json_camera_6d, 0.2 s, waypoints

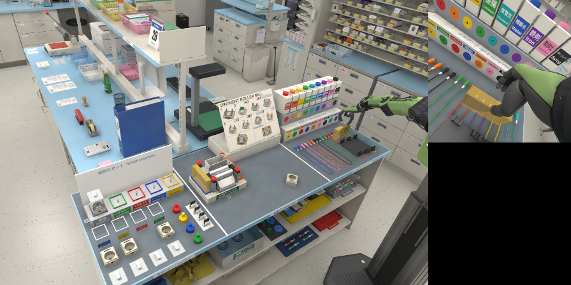R 894 -144 2127, -12 81 57, -60 -52 61, 44, tips 15 17 124, 24 76 125, 6 77 125, -10 40 66. Base. Camera 1209, 5 -81 -58
{"arm": {"position": [0.894, -0.144, 2.127], "rotation": [-0.792, 0.270, -0.547, -0.599, -0.516, 0.613], "gripper": 0.044, "thumb": [0.015, 0.017, 0.124], "index": [0.024, 0.076, 0.125], "middle": [0.006, 0.077, 0.125], "ring": [-0.010, 0.040, 0.066]}, "base": [0.000, 0.000, 0.000]}

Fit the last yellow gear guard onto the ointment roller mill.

{"arm": {"position": [0.893, -0.123, 2.141], "rotation": [-0.817, 0.291, -0.498, -0.570, -0.540, 0.620], "gripper": 0.044, "thumb": [0.015, 0.018, 0.125], "index": [0.024, 0.076, 0.125], "middle": [0.006, 0.077, 0.125], "ring": [-0.010, 0.040, 0.066]}, "base": [0.000, 0.000, 0.000]}
